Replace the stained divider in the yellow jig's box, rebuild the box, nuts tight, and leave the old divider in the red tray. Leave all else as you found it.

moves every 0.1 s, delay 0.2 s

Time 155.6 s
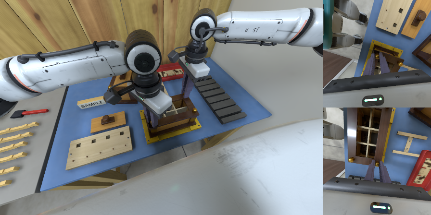C553 R527594336500600500487500599016e599522311 L491594300500600500445500583017e419534281 E481554

hold
R500500500500499500511 L500500500500500500510
hold
R500500500500500500500
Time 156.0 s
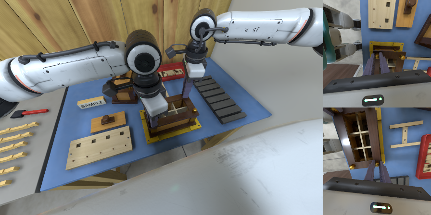C553 R527594336500600500497500600016e599522312 L491594300500600500453500588017e419534282 E481554

hold
hold
hold
L500500500500499500500
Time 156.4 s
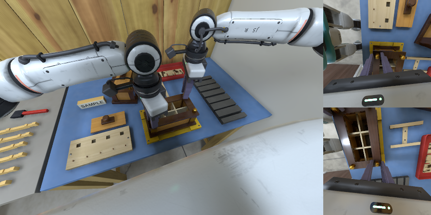C553 R527594336500600500497500600027e599522312 L491594300500600500453500588027e419534282 E481554

R500500500500484500500 L500500500500484500500
R500500500500460500500e500499500 L500500500500460500500e499496500
R501500500500445500500 L500500500500445500500
R500500500500441500500 L500500500500441500500
R500500500500440500500 L500500500500440500500
